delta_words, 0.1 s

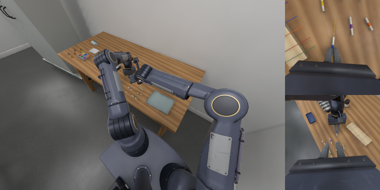R -56 488 466, -31 75 58, 88 0 47, 24. L -107 683 634, 11 97 -23, -89 -1 -46, 6. Camera 699, 0 83 56, 100 0 0

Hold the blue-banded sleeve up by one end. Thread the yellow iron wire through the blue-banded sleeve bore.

R right 0 L down 2 near 1 tipaway 0 close 1
